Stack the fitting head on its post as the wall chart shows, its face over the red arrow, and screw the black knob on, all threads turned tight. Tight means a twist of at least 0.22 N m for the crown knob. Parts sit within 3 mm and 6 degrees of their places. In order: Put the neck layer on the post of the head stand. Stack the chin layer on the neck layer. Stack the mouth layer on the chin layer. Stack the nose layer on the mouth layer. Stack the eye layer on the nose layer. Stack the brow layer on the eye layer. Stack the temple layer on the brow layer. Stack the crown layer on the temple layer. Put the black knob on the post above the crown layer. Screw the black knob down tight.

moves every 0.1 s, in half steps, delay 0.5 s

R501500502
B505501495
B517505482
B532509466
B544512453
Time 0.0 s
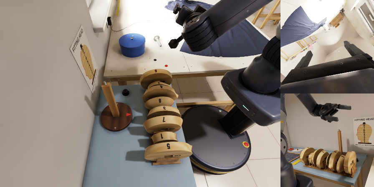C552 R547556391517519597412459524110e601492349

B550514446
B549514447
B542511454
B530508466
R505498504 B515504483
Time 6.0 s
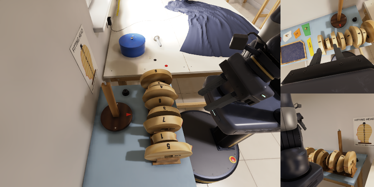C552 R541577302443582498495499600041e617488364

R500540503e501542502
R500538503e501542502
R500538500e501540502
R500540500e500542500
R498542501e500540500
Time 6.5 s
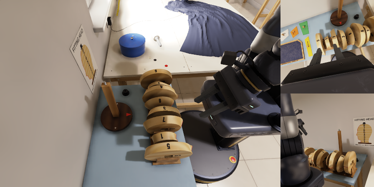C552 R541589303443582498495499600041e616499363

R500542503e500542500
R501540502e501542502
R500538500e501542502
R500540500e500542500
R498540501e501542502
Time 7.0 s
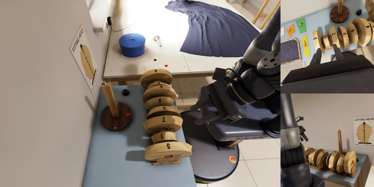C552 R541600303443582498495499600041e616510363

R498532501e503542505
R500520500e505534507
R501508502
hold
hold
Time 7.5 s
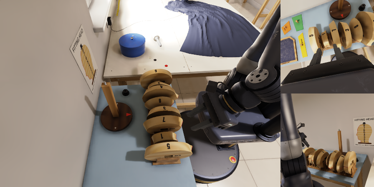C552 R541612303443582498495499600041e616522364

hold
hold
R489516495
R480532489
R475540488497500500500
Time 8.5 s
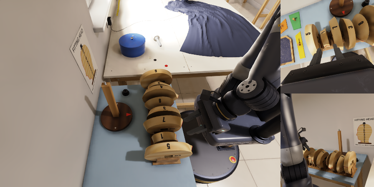C552 R538620301443582498495499600041e613525358

R476534500
R483522500
R491512501
hold
hold
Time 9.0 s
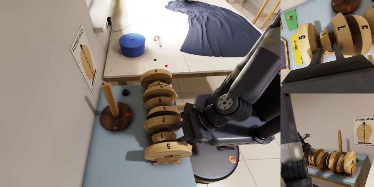C552 R528635299443582498495500600041e600524341

R500498500500500500479
hold
hold
hold
hold
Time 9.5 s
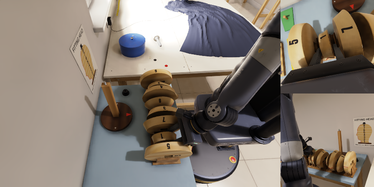C552 R525639299443582497495500600041e596524338

hold
R501482502
R501460502
R500436500
R498420501498500501500
R495406503496500501500
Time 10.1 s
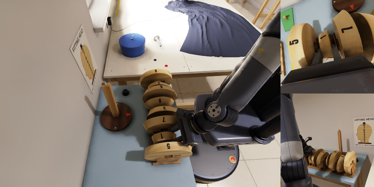C552 R525639299443582498495500600031e596524338

R489400508491502501500
R476408515481504504500
R465422523472506505500
R456440528466506504500
R455456530465506505500
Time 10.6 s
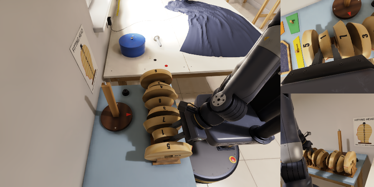C552 R525623299443582497495501600031e608524350

R453462531465508505500
R454460532465508505500
R454460532465508505500
R453460531463508507500
R453462531463508507500
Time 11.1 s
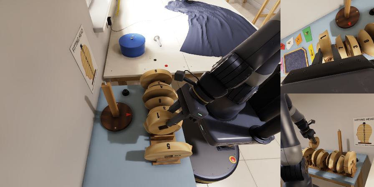C552 R517602305440578480499524597031e621525355

R456464531465508505500
R455466530465506505500
R453468531463506507500
R454474532463508507500
R455478534463508507500
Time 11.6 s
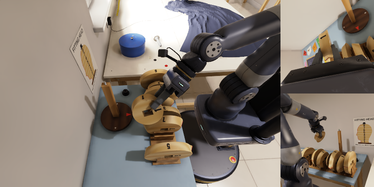C552 R504591314434564460503555583031e621525348

R455482534463508504500
R454486535463508504500
R454488535463508507500
R455492537463508507500
R455492537465508505500
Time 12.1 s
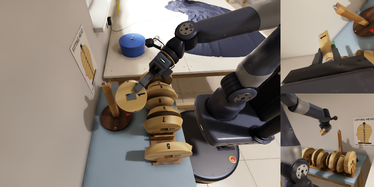C552 R491583323428544446504580560031e609524345

R455492537465506505500
R457492536465506505500
R460498533467508506500
R473516524476506505500
R485532513487502502500
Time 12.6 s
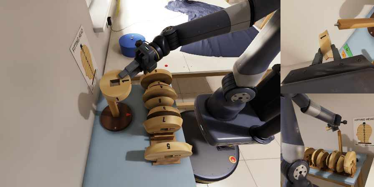C552 R479580333423521440504596528031e592524349

R495524506
hold
hold
hold
hold
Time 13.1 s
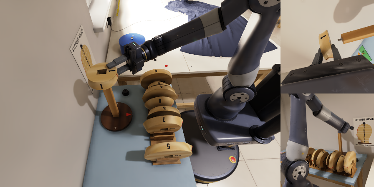C552 R469582341419500441500600501031e577528355

hold
R502498499
R503498498
hold
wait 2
R499508506498502501500
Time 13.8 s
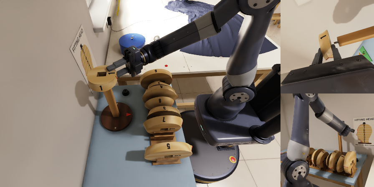C552 R468584341419500441500600500031e576528356

R497518510
R496522508
R500522503
R501522502
R501520502
R502520499
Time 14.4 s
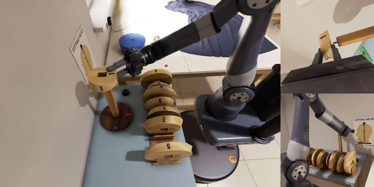C552 R468586342419499441500600499031e575529356

R502520499
R501524502
R501526502500500500540
R502524499500502500540
R500522500500500500540
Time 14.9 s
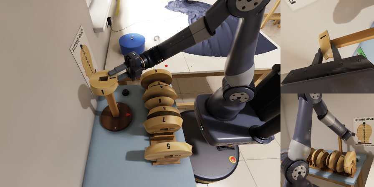C552 R468592342419499441499600499031e570531358

R498518501500492500540
R498514504500484500540
R498512504500476500500
R496514505500470500500
R495516506500468500500
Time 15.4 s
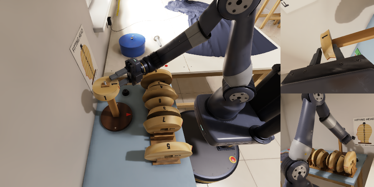C552 R468599342419499442500600499050e565533359

R495518506500466500500
R495518506500464500500
R493518505500464500500
R493516505498466501500
R493516505498466501500
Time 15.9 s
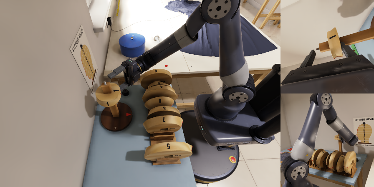C552 R466604343435500424500600500090e556540366

R492518503500466500500
R492522503503466500500
R497538502507474500500
R498558501513484498500
R499572498518492497500
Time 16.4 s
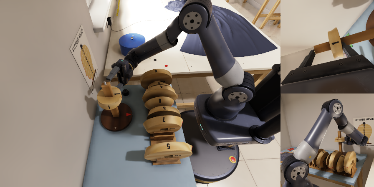C552 R465609345463500407500600500090e543552373

R502580499522498497500
R503582500522500497500
R503578500520500498500
R502560499515500497500
R502542499509500499500
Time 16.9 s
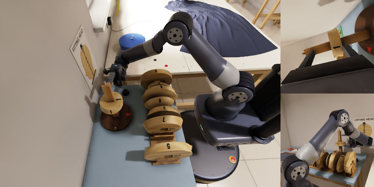C552 R463623345484509402502600509090e534565376

R500520500504500499500
hold
R503498500
hold
hold
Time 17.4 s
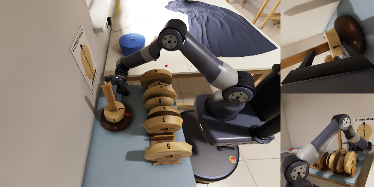C552 R463641345485525404504597525090e531570377

hold
R504496517
R507496534
R508496543
R511494544503500500500
R527480538512502504500
R542464529522502507460
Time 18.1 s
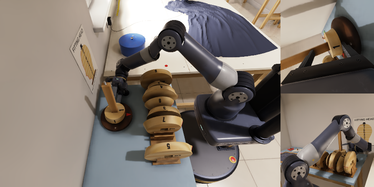C552 R463642347485526405504597525091e531571378

R558452516529502506460
R565450505533502506460
R568452499535502507461
R564456494535502507500
R561458493535502507500
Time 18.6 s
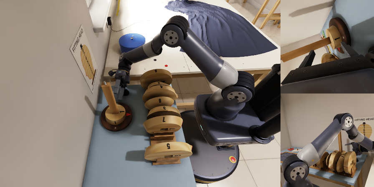C552 R469638357483533407502594533089e537564381

R561460493535502507500
R563464495535502507500
R562468498535502507500
R560472502533502506500
R558476506533504506500
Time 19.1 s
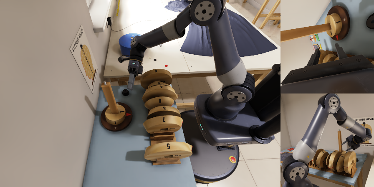C552 R486625357477560423498579562044e559539370

R560480509535502507500
R561482511535502507500
R560488516535502507500
R562494522533502506500
R561500528532504507500
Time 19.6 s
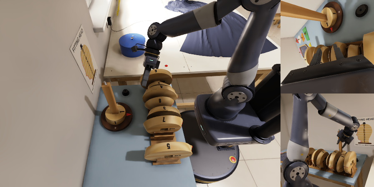C552 R503617357470579447496554584041e585526356

R560504529532504507500
R554510531531502505500
R542516529525502504500
R529524524518502504500
R518528519514502502500
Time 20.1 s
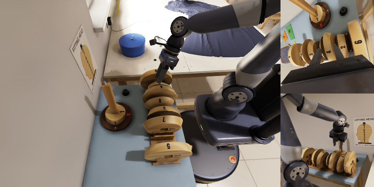C552 R520614362462589476495524597041e610524343

R508518511507500500500
R501506504
hold
hold
hold
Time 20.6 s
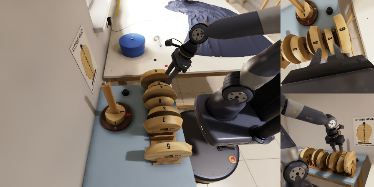C552 R530619369457590496497502600041e621525337

hold
hold
R498500501
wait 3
R491512509500500500496
R483528514
R477546509502498499500
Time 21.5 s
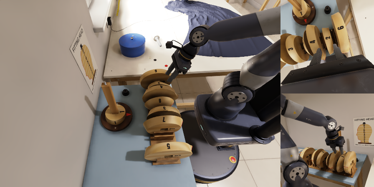C552 R530620370458591497497502600041e620525338

R474556501
R473556500
R477550499
R483538500
R490526500
R494512499
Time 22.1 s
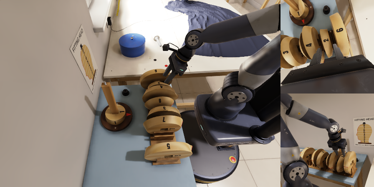C552 R526627372458591497496501600041e609524343

hold
R500500500
R501500502500500500483
hold
hold
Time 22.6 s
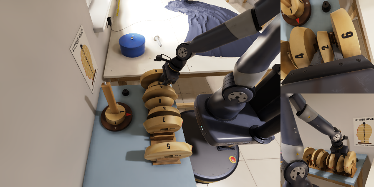C552 R521639372458591497496501600037e598524349

hold
hold
hold
R500480503
R500458503
